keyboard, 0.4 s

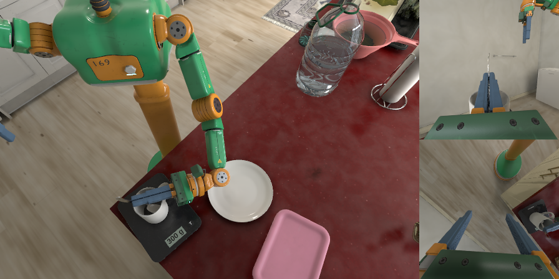R -513 457 284, 0 100 0, 100 0 6, 80. L -207 608 183, -91 -22 -34, -33 -8 94, 2. Camera 755, -3 86 51, 100 4 0

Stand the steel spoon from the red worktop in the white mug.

L> z30
